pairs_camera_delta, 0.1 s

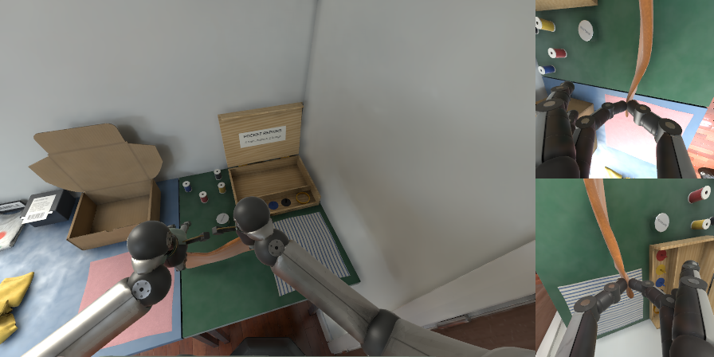R -54 170 684, -9 40 91, -22 -90 38, 0, tips 0 -5 145, 23 86 142, 0 12 145, -23 78 145. L -245 211 649, -8 39 92, 23 90 -36, 0, tips 0 12 144, 23 -78 145, 0 -4 143, -23 -78 145. Base. Head 0 49. Camera 790, 0 -65 -76

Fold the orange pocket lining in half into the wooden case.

R: position x=+0 y=+0 z=+0 thumb thumb_x=+0 thumb_y=+10 thumb_z=-4 index index_x=+0 index_y=+3 index_z=-2 middle middle_x=+0 middle_y=-11 middle_z=-4 ring ring_x=+0 ring_y=+0 ring_z=+0 | L: position x=+0 y=+0 z=+0 thumb thumb_x=+0 thumb_y=-10 thumb_z=-4 index index_x=+0 index_y=+0 index_z=-1 middle middle_x=+0 middle_y=+9 middle_z=-4 ring ring_x=+0 ring_y=+0 ring_z=+0 | base forward=+0 left=+0 turn_left=+0.0 | head pan=-0.2 tilt=+0.0
